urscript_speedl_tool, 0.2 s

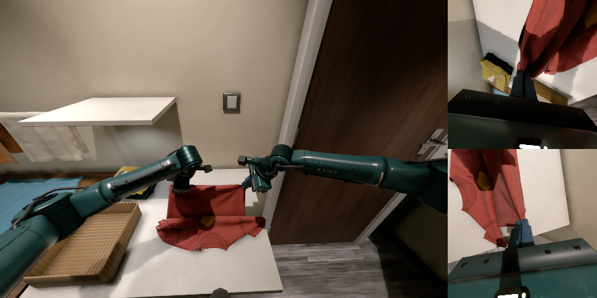R 83 421 421, -38 86 35, -3 -39 92, 2. L -180 420 413, -39 86 33, 8 39 -92, 3. Base. Head -1 31. Camera 598, 0 52 85, 100 0 0

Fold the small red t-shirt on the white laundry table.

speedl(in_tool([0.041, 0.101, -0.113, -0.27, 0.19, -0.16]), a=5) # right
rq_move(254) # right
speedl(in_tool([-0.038, -0.107, -0.117, 0.32, -0.22, -0.08]), a=5) # left
rq_move(255) # left
set_base([0.000, 0.000, 0.00])
set_head([0.00, 0.00])
